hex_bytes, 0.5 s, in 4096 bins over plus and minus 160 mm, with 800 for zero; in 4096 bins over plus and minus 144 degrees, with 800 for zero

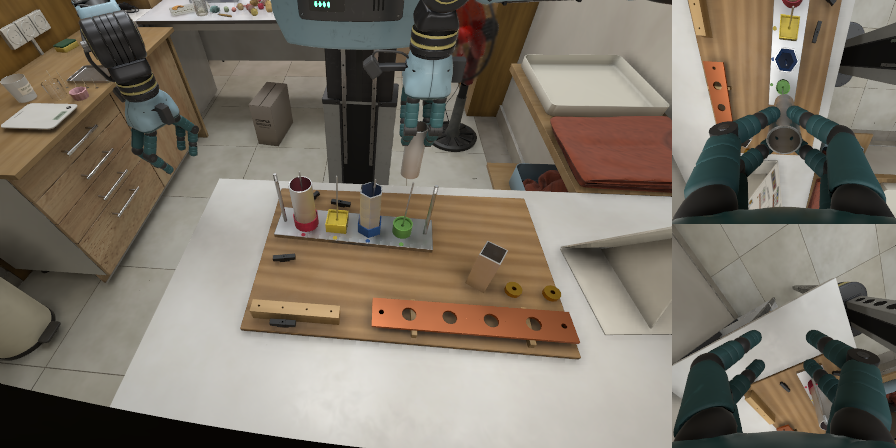R -343 413 543, 0 100 1, 55 -1 84, 45, tips 19 -31 131, 19 31 131, -19 30 131, -19 -30 131. L 120 335 475, -1 100 0, 6 0 100, 5, tips 20 10 130, 19 -12 130, -19 -13 130, -19 13 130. Base. Camera 608, -3 76 65, 100 4 0

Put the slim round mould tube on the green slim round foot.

8007FC80280080080098B80080080080080080080080080080080080082C7F5CBE7FE7FF7FFFFF800800800800800800800800800800800800800800800
